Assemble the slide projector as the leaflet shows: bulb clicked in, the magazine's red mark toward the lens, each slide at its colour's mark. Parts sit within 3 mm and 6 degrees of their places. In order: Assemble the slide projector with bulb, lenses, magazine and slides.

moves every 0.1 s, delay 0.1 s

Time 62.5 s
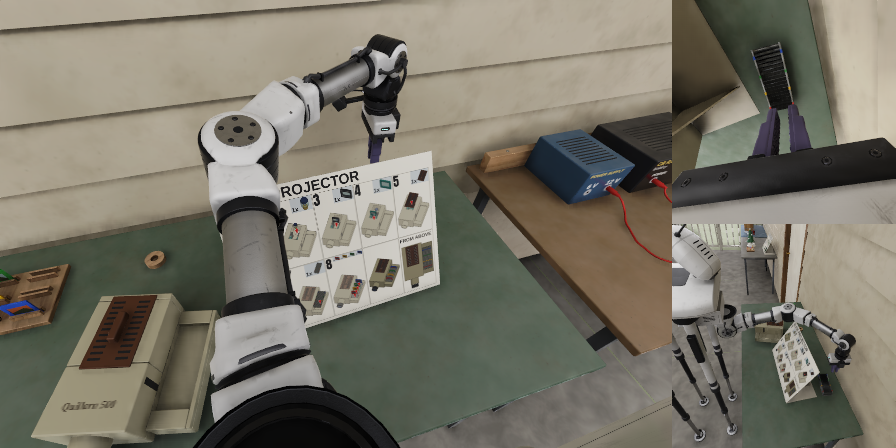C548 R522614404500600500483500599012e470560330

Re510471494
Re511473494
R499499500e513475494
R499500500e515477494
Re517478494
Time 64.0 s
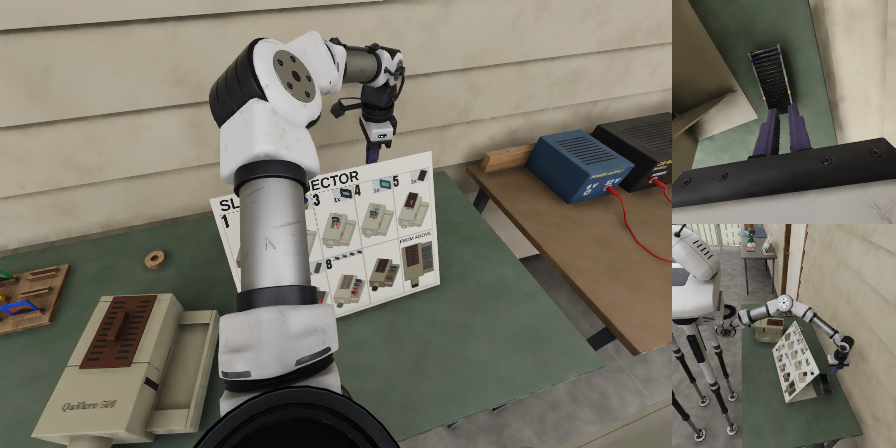C548 R521621404500600500483500599012e482540326

R498545503e486539512
R499542502e488537509
R499533501e491529506
R500522500
R500510500
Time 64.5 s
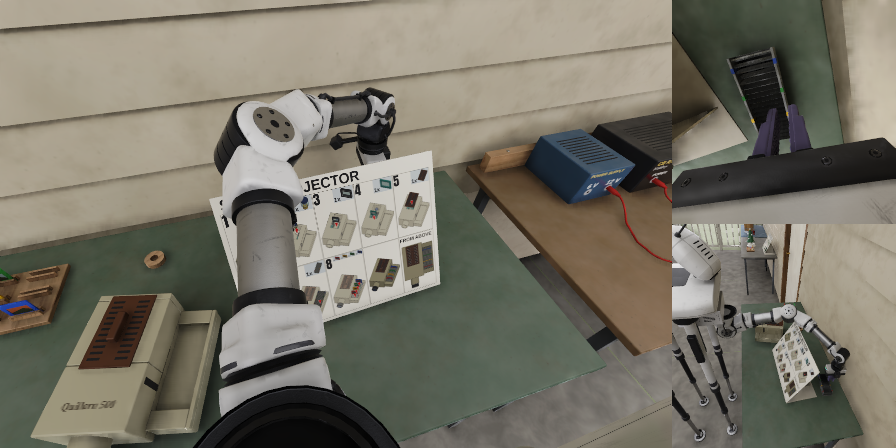C548 R521642406500600500482500598012e475559331

hold
hold
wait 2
R500500499e507490500
Re512484499
R500499500e514482498
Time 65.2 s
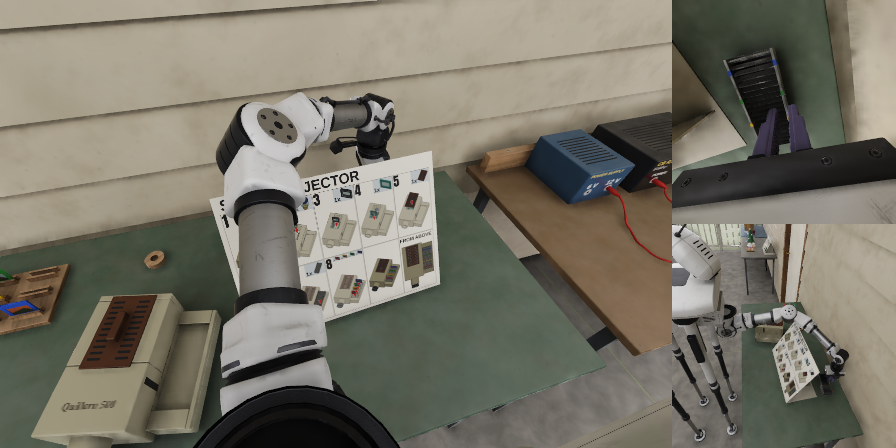C548 R521643406500600500482500598012e478556331

Re512487499
hold
hold
hold
R500505501
R499510501
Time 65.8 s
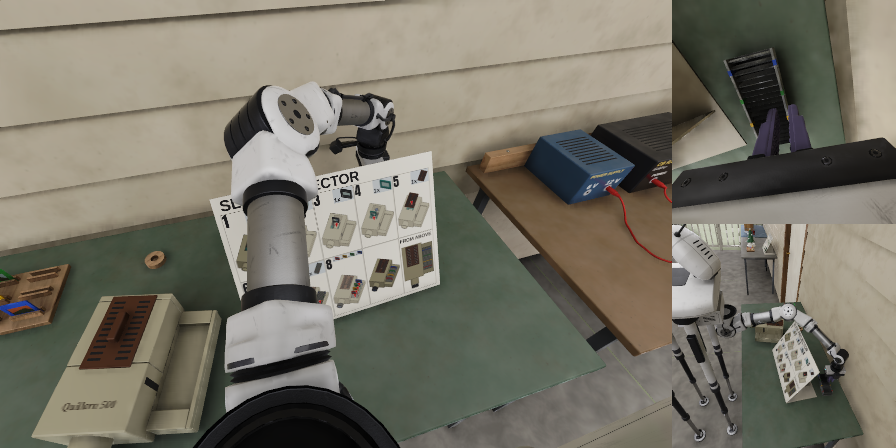C548 R520643406500600500482500598012e481553331

R499512501e497511503
R499510501e497511503
R500507500e496510502
R500505500e496507501
R500503500e498504501
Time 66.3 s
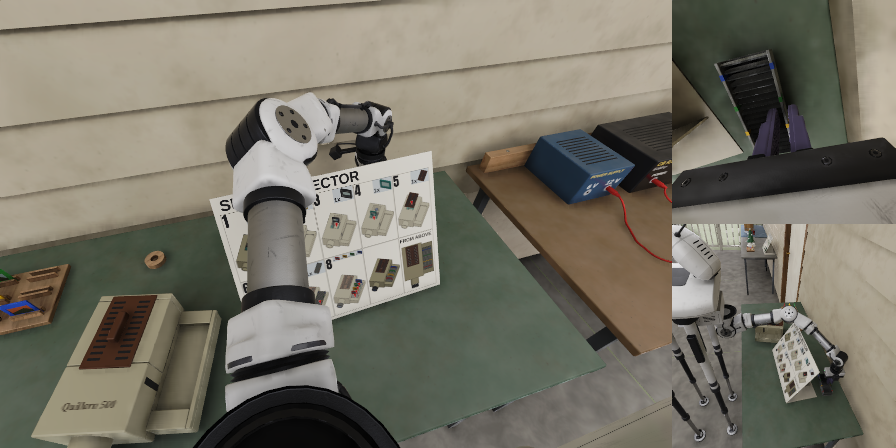C548 R520648406500600500482500598012e479558332

hold
hold
R500501500500500500487
hold
hold
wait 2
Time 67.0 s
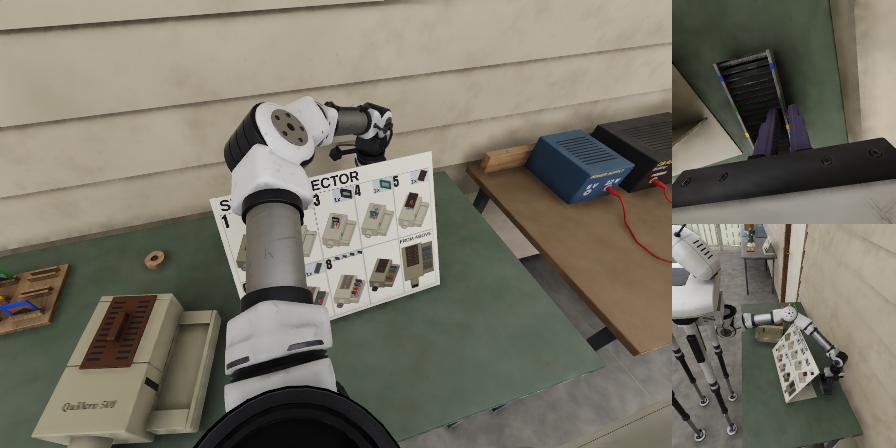C548 R520648406500600500482500598003e479559332

hold
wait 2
R500493500e497500500
R500483500e493499499
R500468500500501500500e489496497
R500456500500502500500
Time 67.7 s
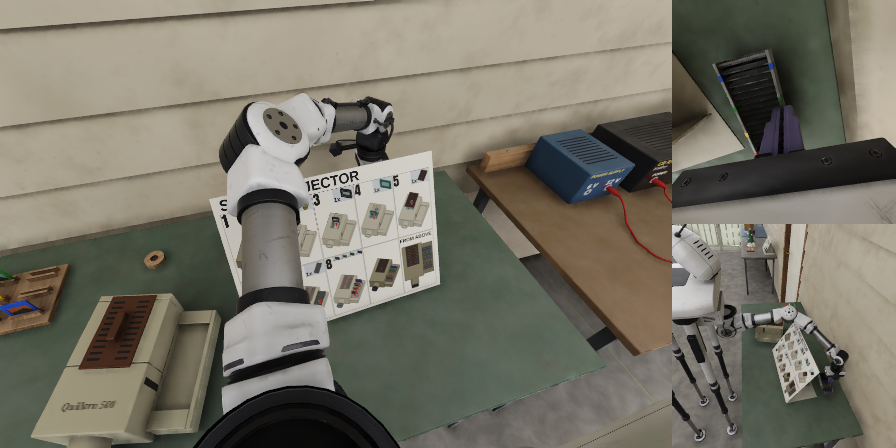C548 R520641406500600500483500598002e476558331

R500449500500504500500
R499447500500505500500e495483494
R499447499499507500500
R498448498499508500500e497488495
R498448498500510500500e497490496
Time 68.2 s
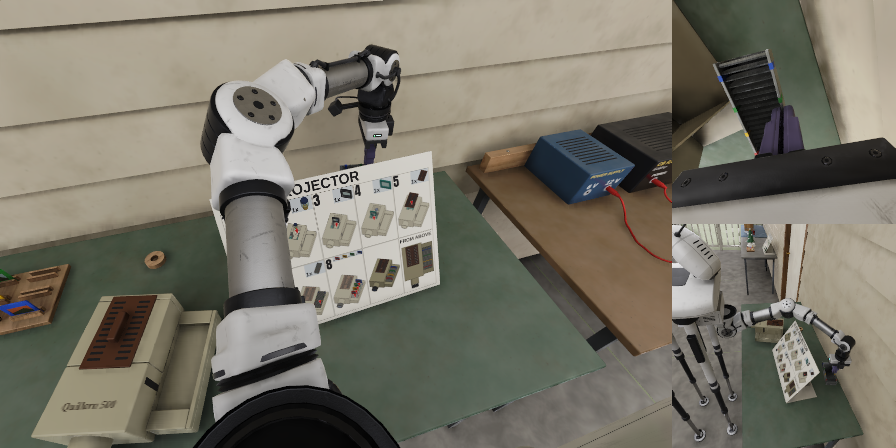C548 R520614405500600500493500600002e473550328

R497447497500511500500e497493497
R496447496500512500500
R495449496500512501500
R494449494500512501500
R493449492499511500500e505480491
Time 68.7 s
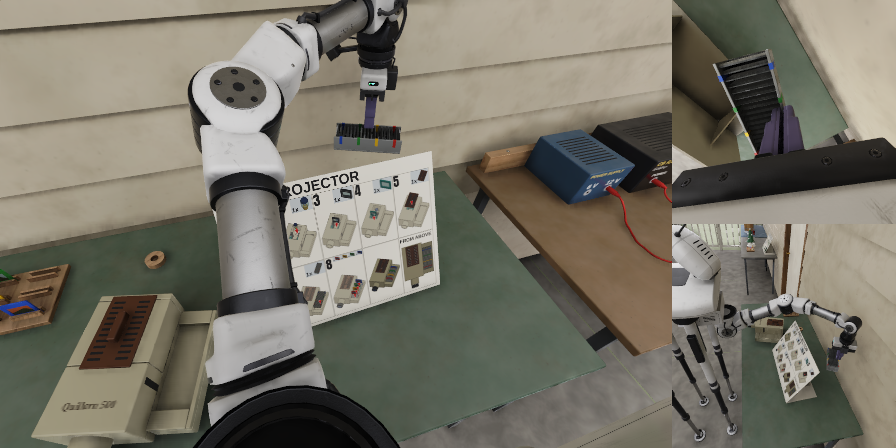C548 R517586403500600500515500599002e473543326

R489450489499511500500e502478489
R486453485500512500500
R481464480500511500500e481487487
R476477475499510500500e470492485
R470490470499510500500e457499482
